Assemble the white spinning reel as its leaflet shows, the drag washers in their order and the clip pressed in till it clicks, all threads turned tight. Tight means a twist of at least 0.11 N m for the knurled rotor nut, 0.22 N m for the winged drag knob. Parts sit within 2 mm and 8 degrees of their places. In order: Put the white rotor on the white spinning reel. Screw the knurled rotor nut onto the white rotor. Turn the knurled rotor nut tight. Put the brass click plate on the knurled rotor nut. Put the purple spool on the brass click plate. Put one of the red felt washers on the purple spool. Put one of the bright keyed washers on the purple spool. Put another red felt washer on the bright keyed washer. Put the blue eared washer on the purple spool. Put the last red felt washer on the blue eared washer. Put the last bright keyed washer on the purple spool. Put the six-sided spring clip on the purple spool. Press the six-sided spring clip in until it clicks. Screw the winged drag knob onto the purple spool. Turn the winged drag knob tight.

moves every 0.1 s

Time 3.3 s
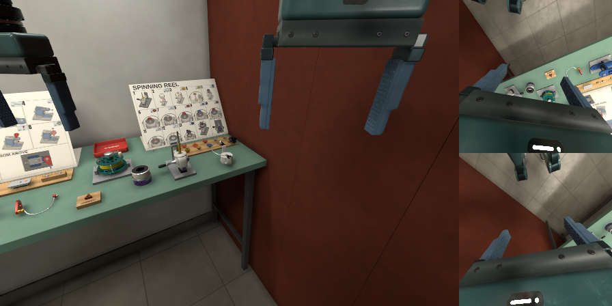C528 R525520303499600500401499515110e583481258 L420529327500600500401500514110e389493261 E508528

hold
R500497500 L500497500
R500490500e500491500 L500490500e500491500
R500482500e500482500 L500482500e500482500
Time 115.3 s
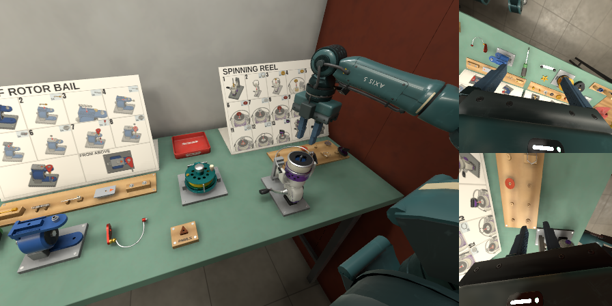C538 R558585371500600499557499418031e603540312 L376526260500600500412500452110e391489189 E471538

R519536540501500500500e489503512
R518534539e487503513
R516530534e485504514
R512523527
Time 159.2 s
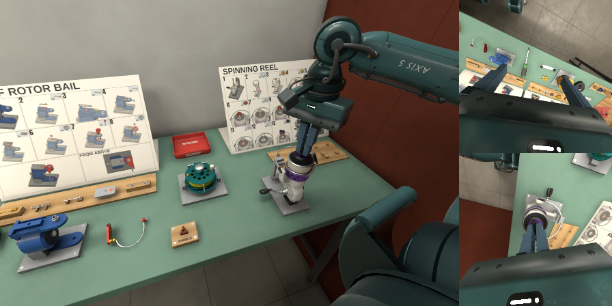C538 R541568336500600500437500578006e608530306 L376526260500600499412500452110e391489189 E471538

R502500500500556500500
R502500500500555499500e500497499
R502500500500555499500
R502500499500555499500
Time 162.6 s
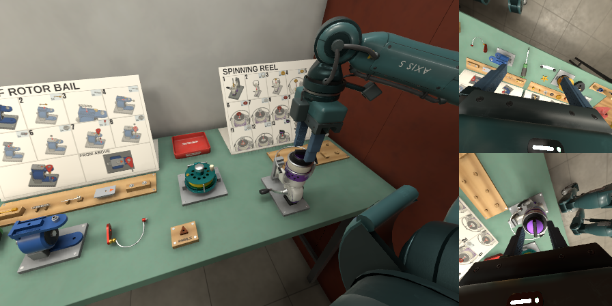C538 R541568336500600500521500402046e608530306 L376526260500600500412500452110e391489189 E471538

R500500500500446500500
R500500500500445500500e499498500
R500500500500444500500
R500500500500445500500
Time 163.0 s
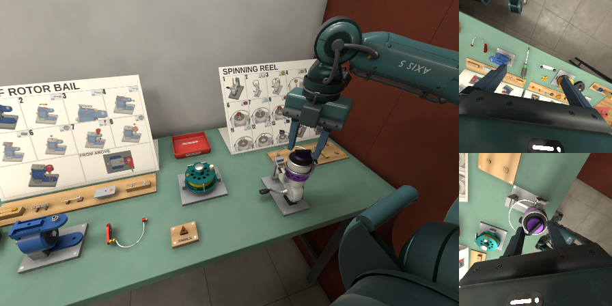C538 R541568336500600500587500451046e608530306 L376526260500600500412500452110e391489189 E471538

R501501500500445500500
R500500500500445500500
R500500500500445500500
R500500500500445500500e500497499
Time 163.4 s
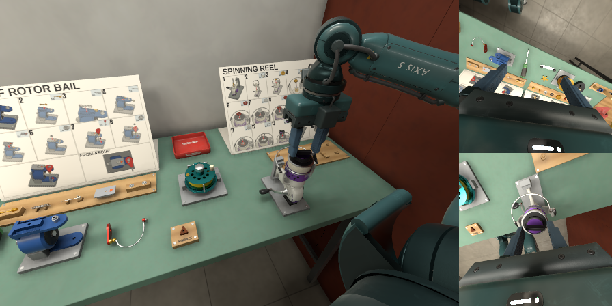C538 R541568336500600500595500532046e608531306 L376526260500600500412500452110e391489189 E471538

R500500500500445500500
R500500500500445500500
R500500500499445500500
R500500500499445500500
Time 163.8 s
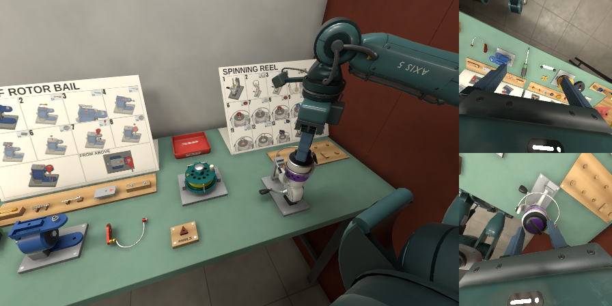C538 R541568336500600500539500592046e608531306 L376526260500600499412500452110e390489189 E471538

R500500500500444500500
R500500500500444500500
R500500500500446500500e500498499
R500500500500445500500
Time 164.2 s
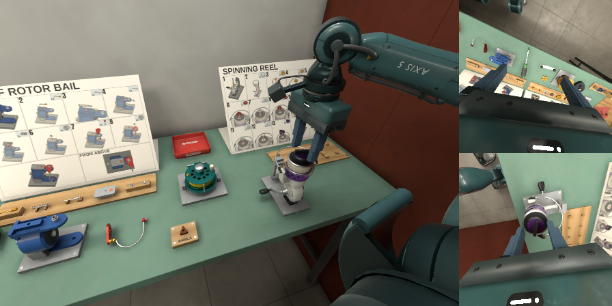C538 R541568336500600500456500590046e608531306 L376526260500600500412500452110e391489189 E471538

R500500500500445500500
R500500500499445500500
R500500500499445500500
R500500500500445500500
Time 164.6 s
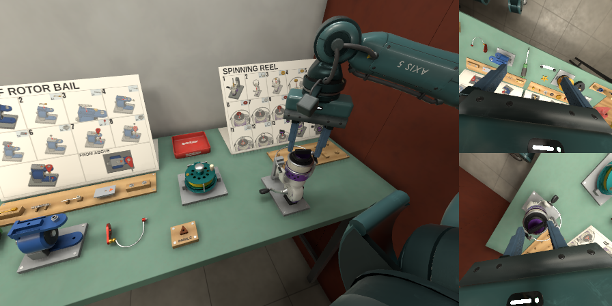C538 R541568336500600500404500527046e607531307 L376526260500600500412500452110e391489189 E471538

R500500500500445500500e501498499
R500500500500445500500
R500500500500445500500
R500501500500449500500
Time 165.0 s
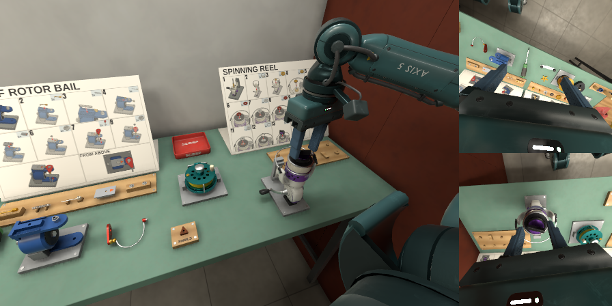C538 R541568336500600500416500446046e608532306 L376526260500600499412500452110e390489189 E471538

R500500500500468500500
R500500500500489500460
R500500500500499500460
R500500500500501500460
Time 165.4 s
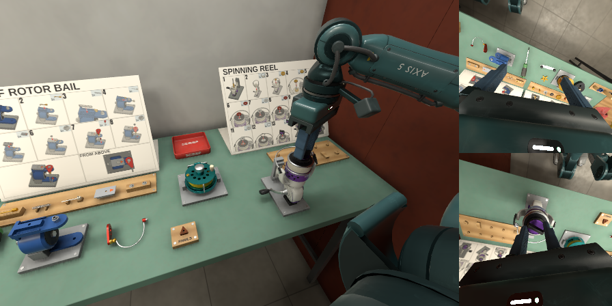C538 R541568336500600500427500432028e608532306 L376526260500600500412500452110e390489189 E471538

hold
hold
hold
hold
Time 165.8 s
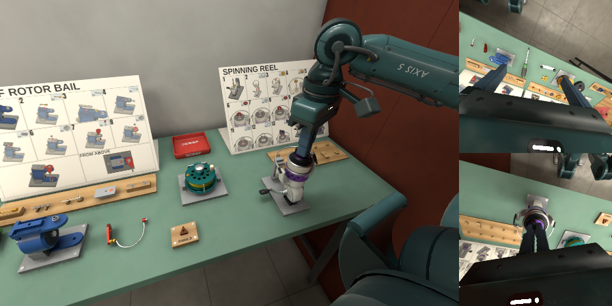C538 R541568336500600500427500432006e608532306 L376526260500600500412500452110e390489189 E471538

hold
R500500500500504500500
R500500500500523500500
R500500500500545500500
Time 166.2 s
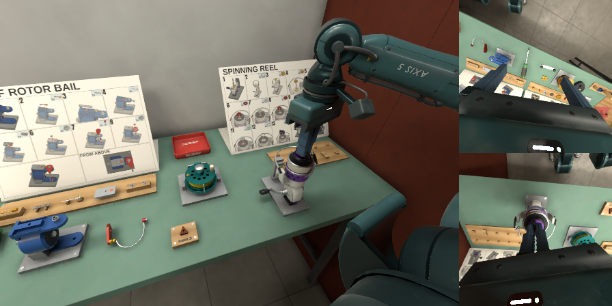C538 R541568336500600500412500452006e608532307 L376526260500600500412500452110e391489189 E471538

R500500501500555500500e500496499
R500500501500555500500
R501500501500555500500
R501500501500556500500
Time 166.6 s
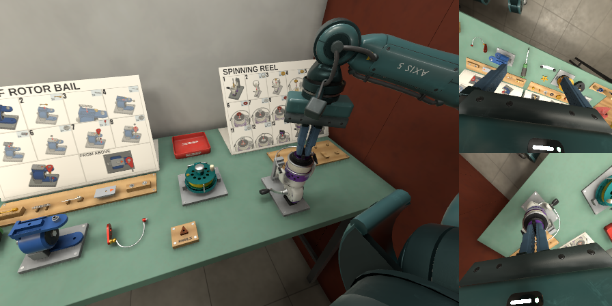C538 R541568336500600500406500534006e608531306 L376526260500600500412500452110e391489189 E471538

R501500501500557500500
R502500501500556500500
R502500500500555499500e500497499
R502500500500557499500
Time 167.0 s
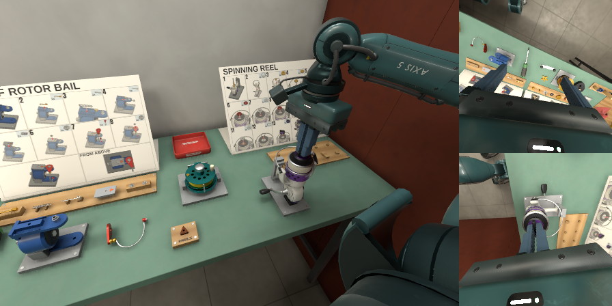C538 R541568336500600500464500593006e608531306 L376526260500600499412500452110e391489189 E471538

R502500500500556499500
R502500500500556499500
R502500500500556499500
R502500499500556499500
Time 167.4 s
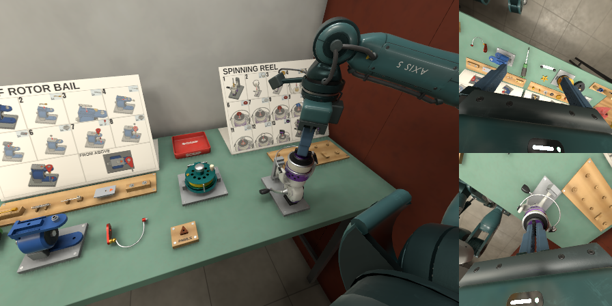C538 R541568336499600500547500588006e608531306 L376526260500600499412500452110e391489189 E471538

R502500499500556499500e502498498
R502500499500556499500
R502500498500556499500
R502500498500556499500
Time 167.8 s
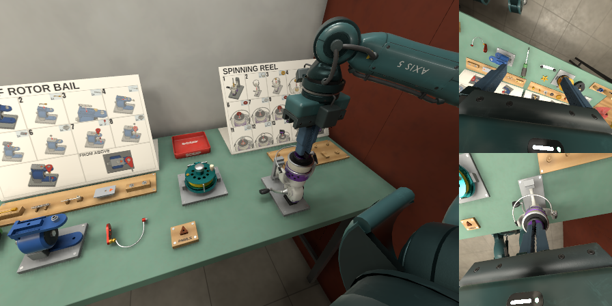C538 R541568336499600500598501522006e608530306 L376526260500600499412500452110e391489189 E471538

R502500498500555499500
R501500498500555499500e501497499
R501500498500556500500
R501500498500555500500
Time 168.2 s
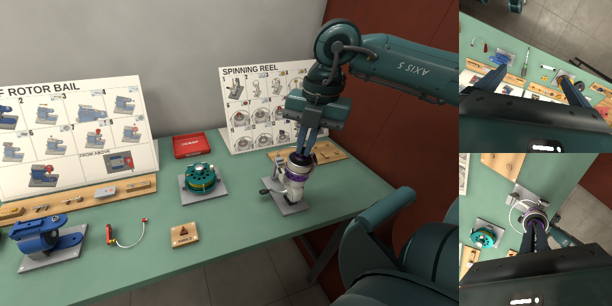C538 R541569336499600500581501441006e608531306 L376526260500600499412500452110e391489189 E471538

R501500498500556499500
R500500498500556499500
R500500499500556500500e500497499
R500500499500552500500
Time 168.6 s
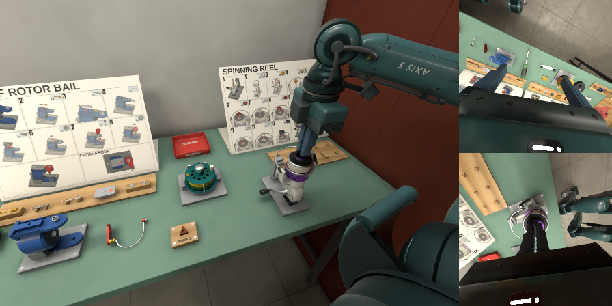C538 R541568336500600500509500400006e608530306 L376526260500600500412500452110e390489189 E471538

R500500499500532500500
R500500499500511500500
hold
hold
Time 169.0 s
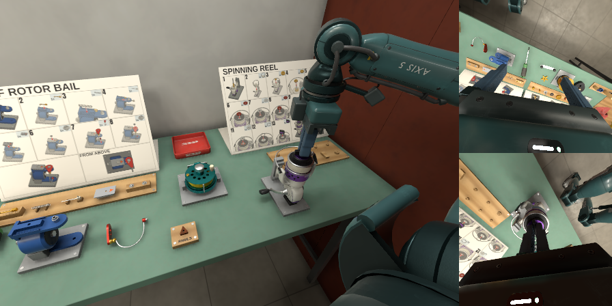C538 R541568336500600500490500401006e608530306 L376526260500600499412500452110e390489189 E471538

R500500500500499500540
hold
R500500500500500500500
hold
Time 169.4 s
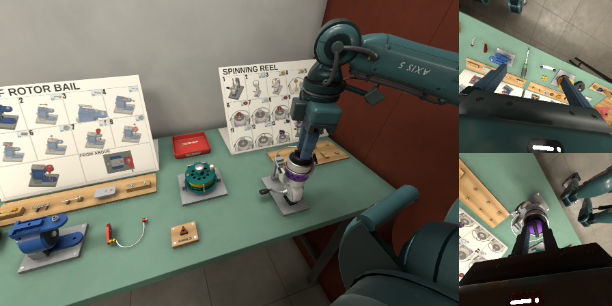C538 R541568336500600500490500400030e608530306 L376526260500600500412500452110e391489189 E471538

hold
hold
hold
hold
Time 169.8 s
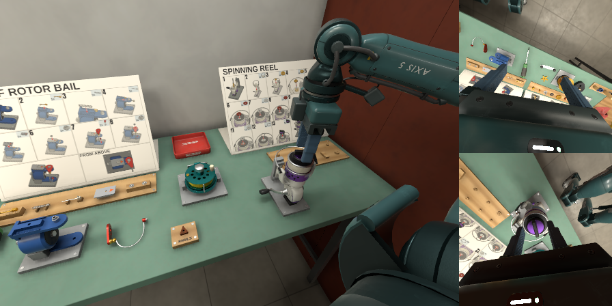C538 R541568336500600500490500400046e608530306 L376526260500600500412500452110e391489189 E471538

R500500500500496500500
R500500500500477500500
R500500500500456500500
R500500499500447500500
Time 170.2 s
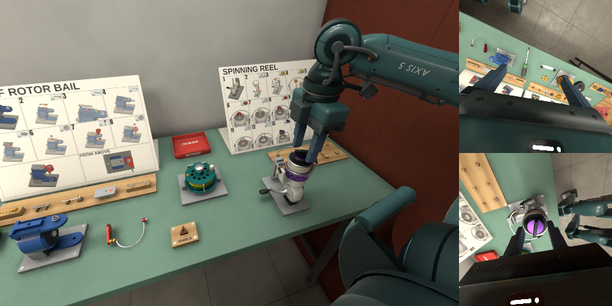C538 R541568336500600500535500406046e608531306 L376526260500600500412500452110e391489189 E471538

R500500500500444500500
R500500500500445499500e499496500
R500500500500446499500
R500499500499445500500
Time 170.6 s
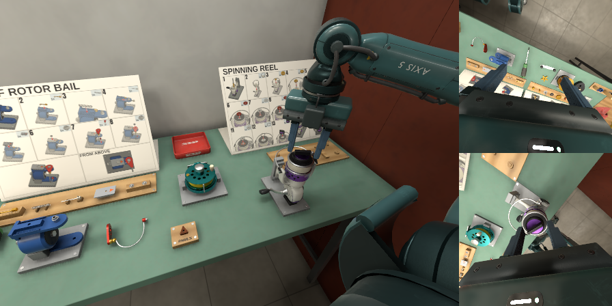C538 R541568336500600500593500464046e608530306 L376526260500600500412500452110e391489189 E471538

R500500500499445500500
R500500500500444500500
R500500500500445500500
R500500500500445500500e499499500
